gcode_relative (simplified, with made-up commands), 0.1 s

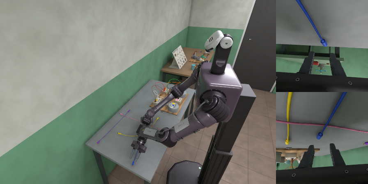R 511 -211 47, 16 -77 -62, 98 20 0, 36. L 516 231 48, 27 74 -61, -94 34 0, 36. Base. Camera 259 852 1095, 25 -79 -56, -96 -27 -4

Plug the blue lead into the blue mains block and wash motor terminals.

T1 G91 G1 X-0.9 Y-1.7 Z-1.1 A0.0 B-0.4 C0.5 S35.6
T2 G91 G1 X-0.5 Y1.1 Z-1.1
